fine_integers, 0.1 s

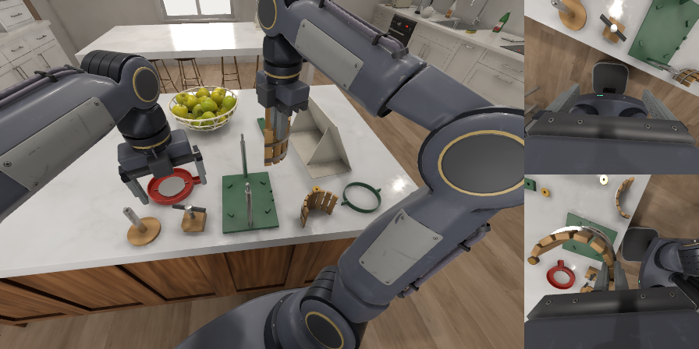R 385 -243 399, 0 0 -100, -99 -13 0, 8. L 378 8 339, 0 0 -100, 0 -100 0, 110. Base. Head -26 47. Camera 44 -36 682, 61 -30 -73, -44 -90 0
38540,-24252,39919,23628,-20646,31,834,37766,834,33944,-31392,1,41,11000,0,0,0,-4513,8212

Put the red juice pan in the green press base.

38498,-24233,39988,23627,-20650,83,0,37703,831,33964,-31408,-1,16,11000,-1147,-622,-1095,-4512,8212
